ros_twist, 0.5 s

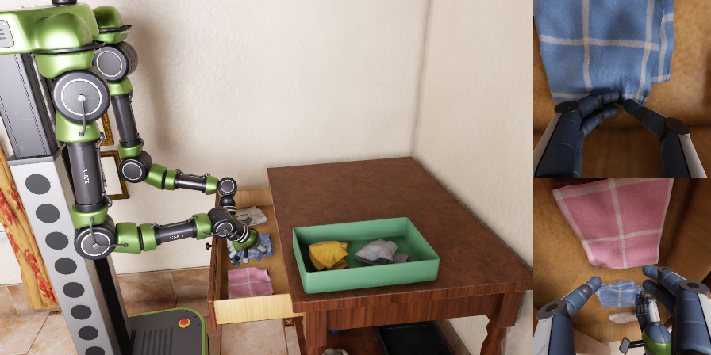R 434 -77 702, 3 37 -93, -100 8 0, 56, tips 0 -37 145, 12 36 146, -12 36 147. L 395 100 632, 7 0 -100, -23 -97 -2, 6, tips 0 10 140, 12 -13 143, -12 -13 143. Base. Camera 363 -1187 1542, 12 89 -43, 99 -16 -5

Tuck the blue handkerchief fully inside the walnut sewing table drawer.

right_twist: {linear: {x: 0.000, y: 0.000, z: 0.000}, angular: {x: 0.00, y: 0.00, z: 0.00}}
right_gripper: {position: 0.056}
right_thumb: {thumb_x: 0.000, thumb_y: 0.000, thumb_z: 0.000}
right_index: {index_x: 0.000, index_y: 0.000, index_z: 0.000}
right_middle: {middle_x: 0.000, middle_y: 0.000, middle_z: 0.000}
left_twist: {linear: {x: 0.004, y: 0.011, z: -0.008}, angular: {x: 0.00, y: 0.00, z: 0.00}}
left_gripper: {position: 0.014}
left_thumb: {thumb_x: 0.000, thumb_y: 0.036, thumb_z: 0.022}
left_index: {index_x: 0.000, index_y: -0.026, index_z: 0.014}
left_middle: {middle_x: 0.000, middle_y: -0.024, middle_z: 0.014}
cmd_vel: {linear: {x: 0.000, y: 0.000}, angular: {z: 0.000}}
